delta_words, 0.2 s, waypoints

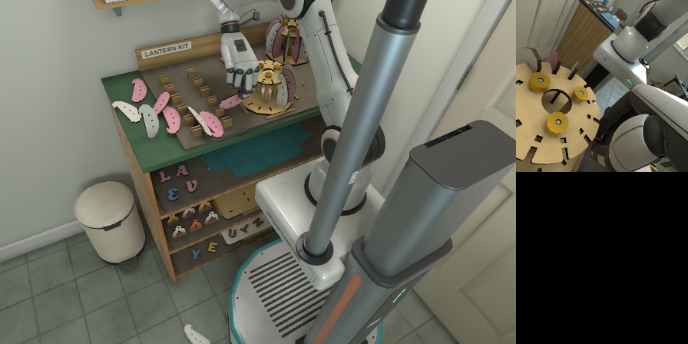R -3 757 1022, -6 100 -5, 48 -1 -88, 1, tips 21 54 176, 33 75 178, 9 77 178, -14 58 83, -30 58 75. Base. Camera 1699, 5 75 65, 100 -7 0

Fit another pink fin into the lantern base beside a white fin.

R left 25 up 23 near 14 tipaway 0 close 1t502517494i498492497m499490496r499502496l500501498 B500500500
